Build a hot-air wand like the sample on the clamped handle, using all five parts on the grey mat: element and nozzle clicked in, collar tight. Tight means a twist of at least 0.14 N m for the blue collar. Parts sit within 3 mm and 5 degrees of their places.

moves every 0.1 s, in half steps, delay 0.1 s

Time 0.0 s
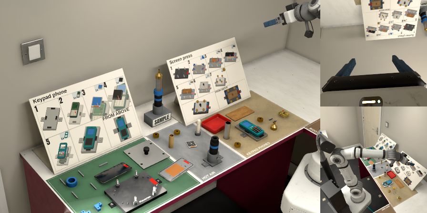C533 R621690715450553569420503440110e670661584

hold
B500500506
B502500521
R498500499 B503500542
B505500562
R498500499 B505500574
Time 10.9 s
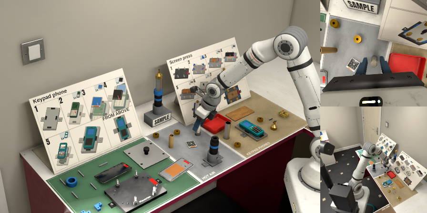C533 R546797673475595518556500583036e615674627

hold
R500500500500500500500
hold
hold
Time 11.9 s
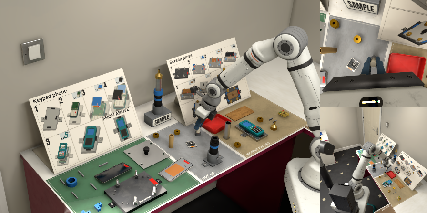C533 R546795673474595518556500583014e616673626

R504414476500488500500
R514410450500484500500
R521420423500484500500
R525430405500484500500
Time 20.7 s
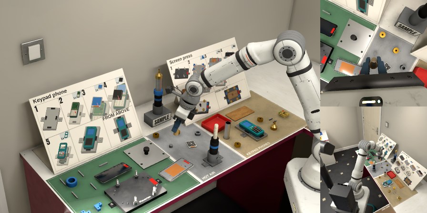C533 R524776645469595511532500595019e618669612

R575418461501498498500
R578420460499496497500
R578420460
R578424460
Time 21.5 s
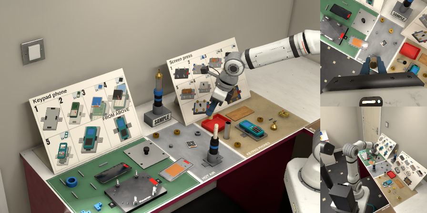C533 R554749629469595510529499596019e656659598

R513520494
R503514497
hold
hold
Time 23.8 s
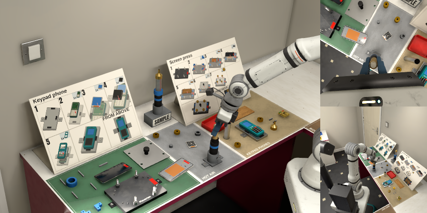C533 R557771628469595509528500596026e647660601

hold
hold
hold
R500492500500500500511
R500480500
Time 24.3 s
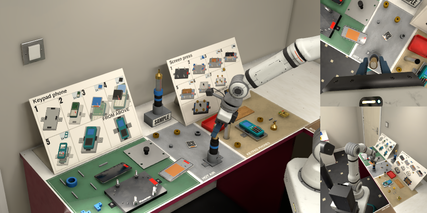C533 R557771628469595509528500596042e647660601

R499458502
R501434503
R511424517500504500500
R528434540498508499500
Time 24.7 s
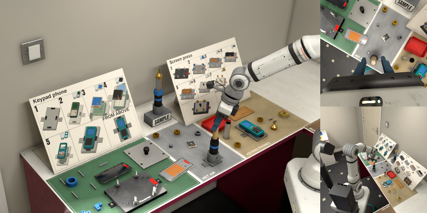C533 R558759629469595509529500596044e654659599

R542468561499514497500
R548512574499520497500
R551544577501524498500
R552556580501526498500
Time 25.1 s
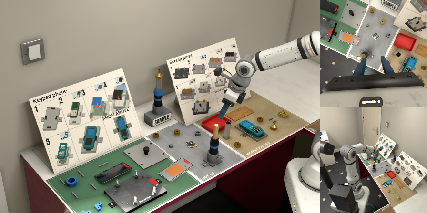C533 R567759643471595512541501591044e657659598

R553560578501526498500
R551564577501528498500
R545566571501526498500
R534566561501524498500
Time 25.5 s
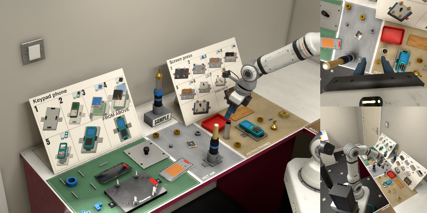C533 R577771659475595516557501582044e651660603

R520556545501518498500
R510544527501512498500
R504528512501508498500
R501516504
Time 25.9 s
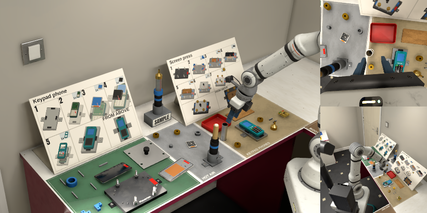C533 R580780665477596518564500577044e645661609

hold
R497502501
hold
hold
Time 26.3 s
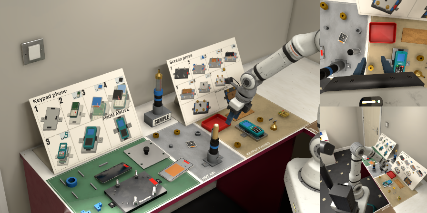C533 R579781665478596519565500576044e643661610

hold
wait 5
R489500490500496500500
R474500478500492500500
R451500459500484500500
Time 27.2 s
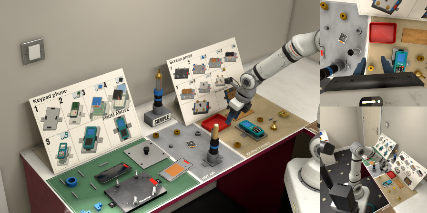C533 R578781664478596519564500577044e643661610

R438500448500478500500
R443500452500480500500
R459498466499486502500
R477498481499492502500
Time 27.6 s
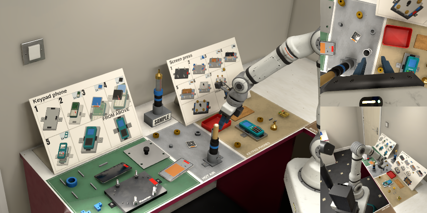C533 R567782655476596516554499584044e639662610

R487500489
R493500495500498500500
hold
hold
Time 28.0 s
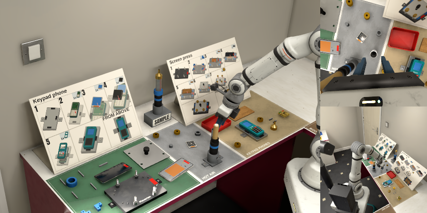C533 R565781653475596515551500586044e638662610

hold
R497508501
R495518502
R488534504
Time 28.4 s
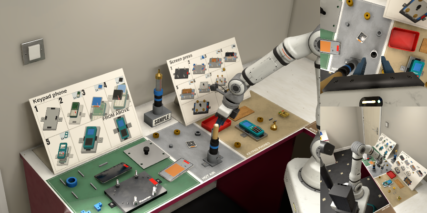C533 R564782653475596515551500586044e638662610

R483544507
R485548507
R487542506
R492532504
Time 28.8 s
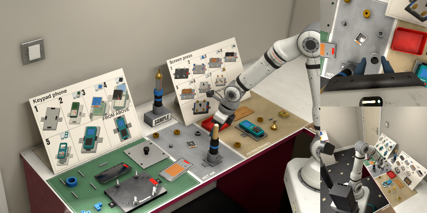C533 R561792655475596515551500586044e628665615

R492522504
R497512503
R499504502
hold
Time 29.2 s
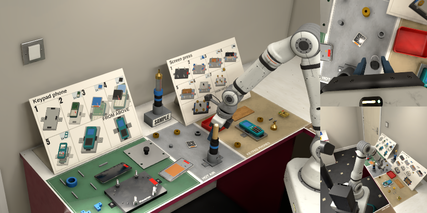C533 R560795655475596515551500586044e625667617

R501500498500500500460
R500500500500500500460
R500500500500500500460
hold
hold
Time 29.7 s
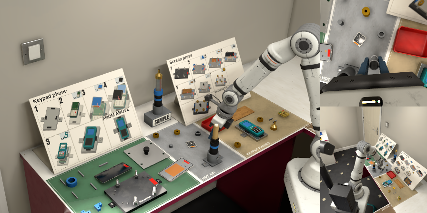C533 R560795655475596515551500586024e625667617

hold
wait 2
R500484500
R500466500
R499436496499496497500
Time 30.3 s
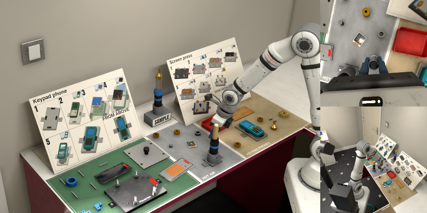C533 R560792655475596515551500586024e628666616

R500414489498492495500
R495396477496488492500
R494394464495486490500
R491394452495486490500
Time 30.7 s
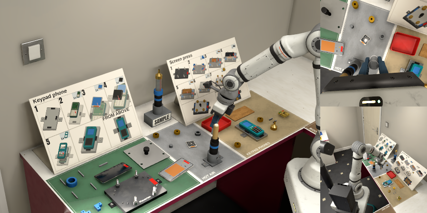C533 R560773651478597511545499590024e639662608

R489396447495486490500
R490398445495486490500
R488404443493486489500
R487422434495486490500
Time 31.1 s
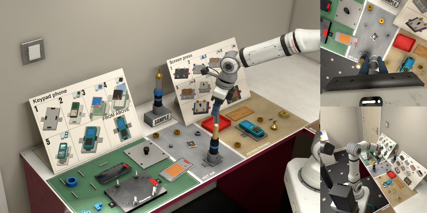C533 R558752640484599507536499593024e646660603

R484444431495488490500
R488480445496492492500
R492510468498494495500
R496520486
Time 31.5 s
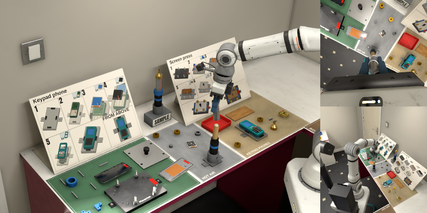C533 R555746629489599504530499595024e647660601

R499512496498498499500
R500504500
R500502500
hold
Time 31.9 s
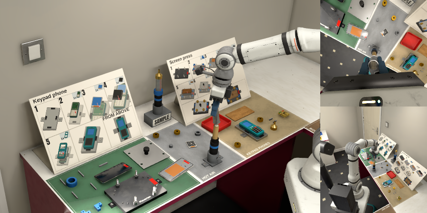C533 R555748628490599503529500596024e646660601

hold
hold
R499508502
R499516502
R499518502
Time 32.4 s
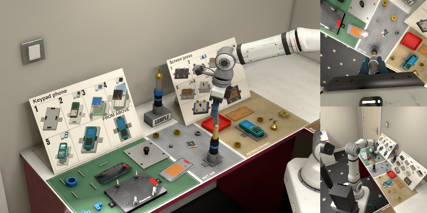C533 R555750628490599503529500596024e645660602

R502512501
R504506499
R504502499499500502500
R507500498502500507500
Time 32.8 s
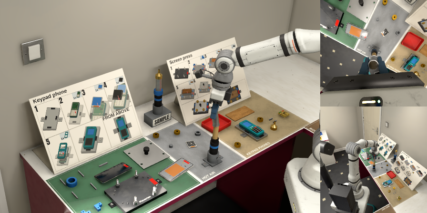C533 R555752628490599503529500596024e645660602

R507502498505500515500
R510502497508500524500
R510504497509500529500
R507502498505500521500
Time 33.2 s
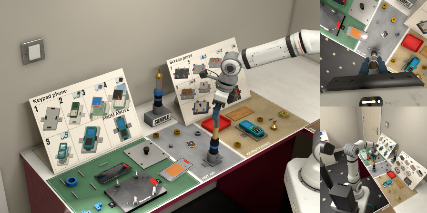C533 R557752628478597507528500596024e654659599

hold
hold
hold
hold
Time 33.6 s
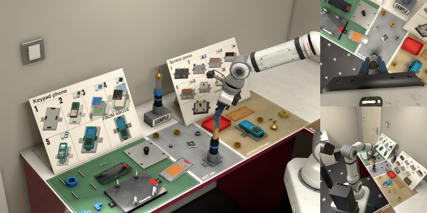C533 R557753628472596508528500596024e656659598

R500514500
R500530500
R500552500
R500560500
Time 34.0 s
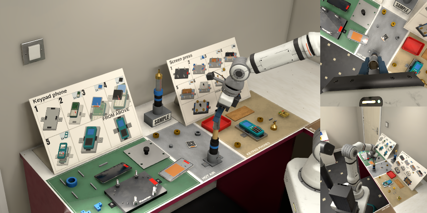C533 R557755628472596508528500596024e654659599

R500554500
R500536500
hold
R500504500
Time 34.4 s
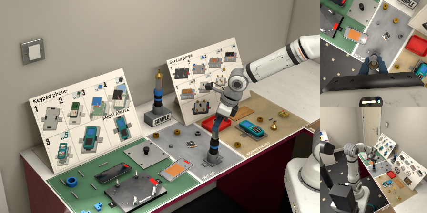C533 R557766628472596508529500596024e649660600

R500500500
hold
hold
R500500500500500500514
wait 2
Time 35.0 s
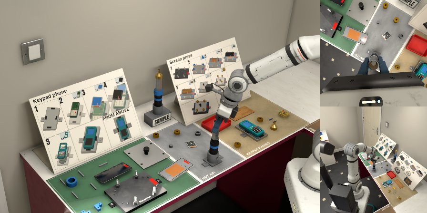C533 R557766628472596508528500596036e649660601

hold
R500492500500500500516
R500478500
R500456500
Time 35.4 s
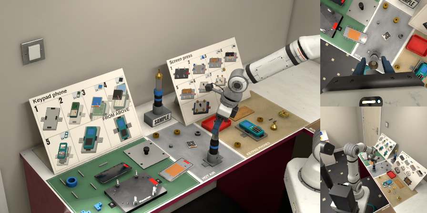C533 R557765628472596508528500596054e650660600

R500432500
R500426500
R500440500
R500466500
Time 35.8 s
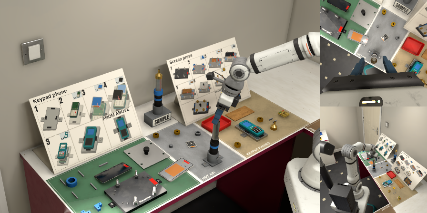C533 R558752628472596508528500596054e656659598

hold
R500498500
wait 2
B503500500
B511500500
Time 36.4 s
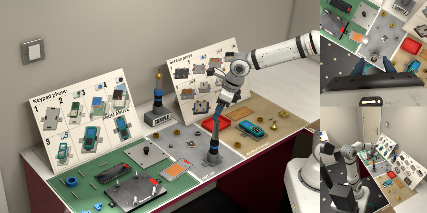C533 R557750628472596508528500596054e656659598

B523500500
B534500500
B542500500
B545500500
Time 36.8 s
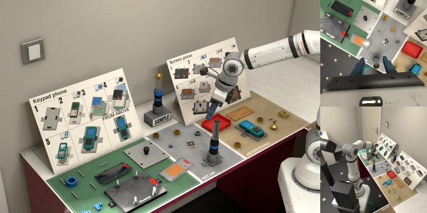C533 R547750628472596508528500596054e644659599

B545500500
B540500501
B531500501
B519500501
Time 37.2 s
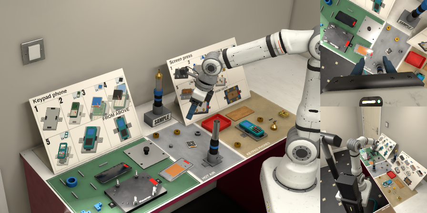C533 R530750629472596508528500596054e628659599

hold
hold
hold
R487506495500496500500 B500500500
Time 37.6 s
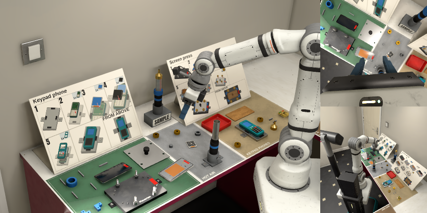C533 R527750629472596508528500596054e626659599

R470512489500492500500
R442524479500484500500
R420534470500478500500
R404542464500474500500
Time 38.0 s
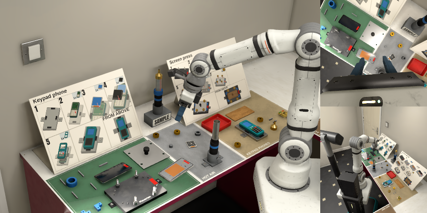C533 R521752627471596507523500597054e620660601

R399544462499472502500
R397544462499472502500
R397544462499472502500
R396544459499472502500
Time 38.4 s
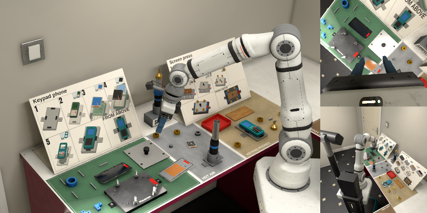C533 R501761619471596501504500600054e600663604

R397544462499472502500
R397544462499472502500
R395544461499470502500
R395544461499470502500
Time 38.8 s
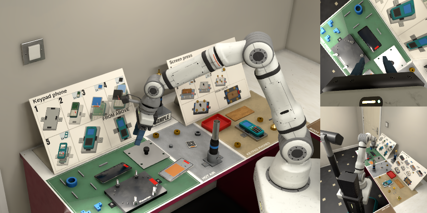C533 R478771610471596495483500598054e575675604

R397544462499472502500
R397544462499472502500
R397544462499472502500
R397544462499472502500
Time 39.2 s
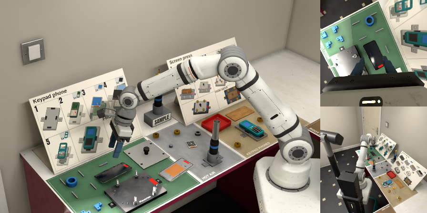C533 R457781602473596489463500593054e556690603

R397544462499472502500
R401540463499472502500
R409538468499474502500
R432528476499480502500
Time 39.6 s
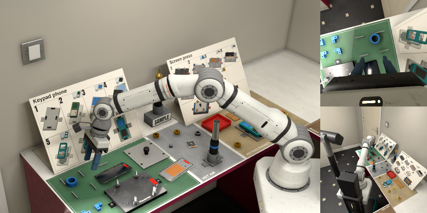C533 R437789594475596484446500584054e539712601

R455518484499488502500
R475508491499494504500
R487504495
hold
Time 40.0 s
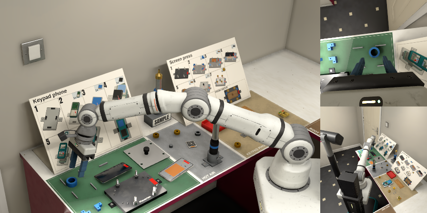C533 R428793591476595481439500579054e534722601

R498498499500500500500
hold
hold
hold
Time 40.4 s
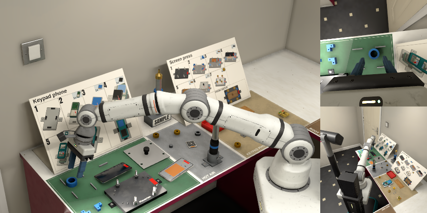C533 R428793591476595481439500579054e534723601

R499510497
R493522495
R490538492
R488544492
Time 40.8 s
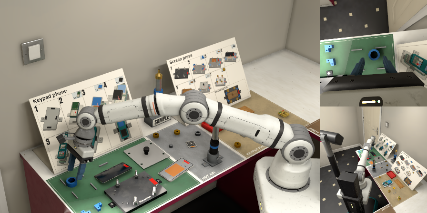C533 R427797590476595481439500579054e533727600

R491538490
R492530493
R495516496
hold
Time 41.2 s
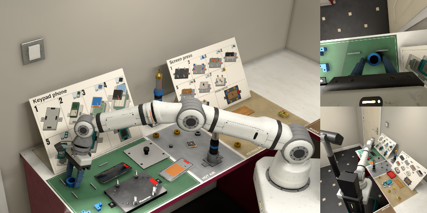C533 R425804589476595481439500579054e531732600

hold
R502498501500500500460
R500500500500500500460
R500500500500500500460
R500498500500500500460
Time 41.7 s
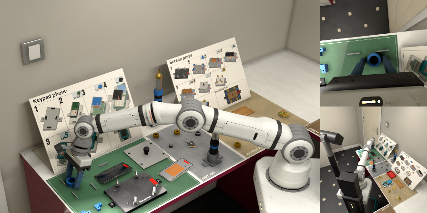C533 R425804589476595481439500579048e531732600

R502498501500500500460
hold
R500500500
hold
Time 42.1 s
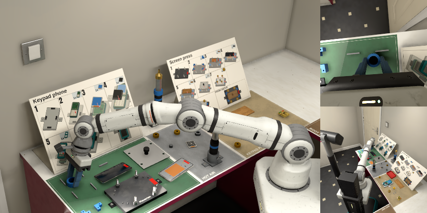C533 R425804589476595481439500579038e531732600

hold
hold
R501486498498496499500
R503468499498490499500
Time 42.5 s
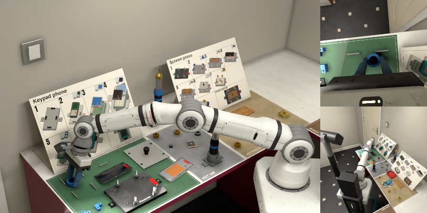C533 R425803589476595481438500579038e531733600

R510440501498480499500
R522420504496472499500
R551420512496466499500
R581436522494464498500
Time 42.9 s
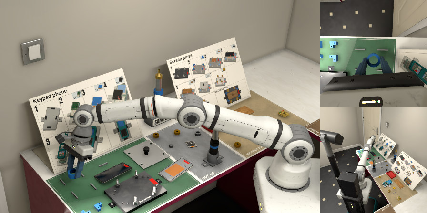C533 R429790590480595475425502566038e534724602

R603450528494464498500
R609458528494464498500
R611464528497462497500
R611464528497462497500
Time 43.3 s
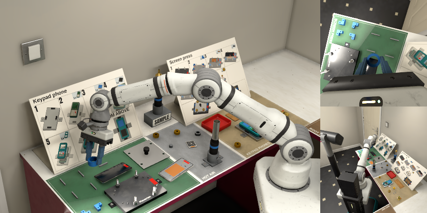C533 R450781595488594468411504545038e547700606

R610466530495462496500
R610466530494464498500
R610466532494464498500
R610464530497462497500
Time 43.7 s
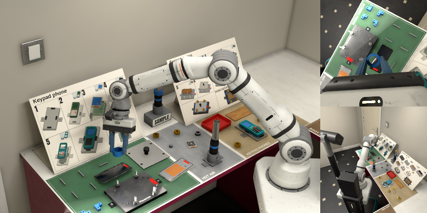C533 R473774601497593463402506521038e560686610

R608466530497462497500
R610466530497462497500
R611466533495464496500
R609464534495464496500
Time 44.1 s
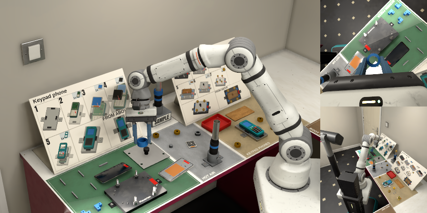C533 R495767608508592462400507495038e573676611

R608466532495462496500
R610466532496462499500
R610466532496462499500
R611464535497462497500
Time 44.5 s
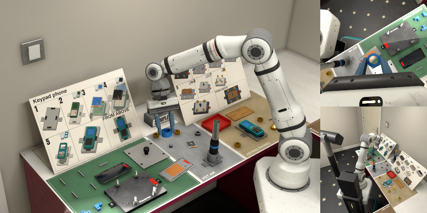C533 R514761613518591462404507473038e583670612

R609464534497462497500
R609466534497464497500
R608466536497464497500
R608468536495462496500
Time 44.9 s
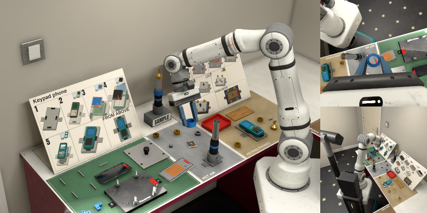C533 R539753621529590466416507446038e601663609

R603478534495464496500
R593490531497468497500
R564504523499476497500
R534516512499484497500
